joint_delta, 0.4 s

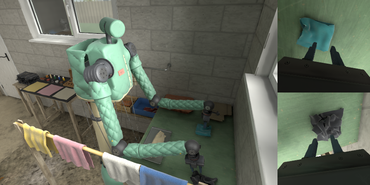R joints 17 15 -7 95 16 -96 -82, 797 -323 937, 24 0 -97, 97 0 24, 40. L joints 24 1 -8 83 7 -105 9, 815 170 903, 0 -4 -100, 0 -100 4, 43. Torso joints 944. Base. Camera 758 -1065 1974, -35 77 -53, 92 38 -6

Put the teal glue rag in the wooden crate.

L495495477474472528514511 B500500500
